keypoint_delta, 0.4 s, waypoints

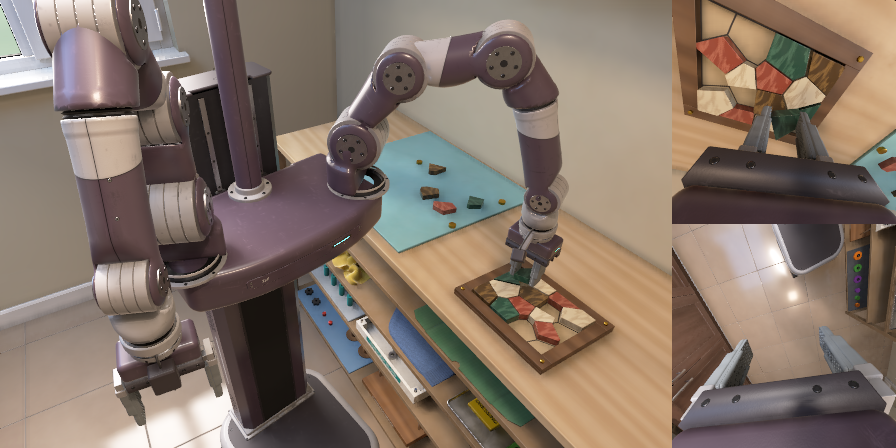R -233 578 366, 0 100 0, 92 0 39, 94. L 396 702 734, 8 99 8, -64 -1 77, 36. Base. Camera 1645, -1 60 80, 100 2 0

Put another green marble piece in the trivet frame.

R499500500501501500501500499 L492512389526501492484499482 B500500500
